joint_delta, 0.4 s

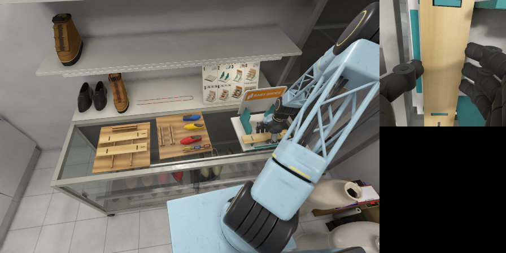R joints 51 48 11 114 -23 18 -20, 502 -389 973, 3 0 -100, 100 -4 3, 52, tips 0 -39 175, 30 37 178, 0 37 178, -30 36 178. Torso joints 728. Base. Head -12 53. Camera 13 188 1871, 59 -12 -80, -20 -98 0

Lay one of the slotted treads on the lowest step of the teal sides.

R499501499499499500500504t500497500i500503500m500503500r500503500
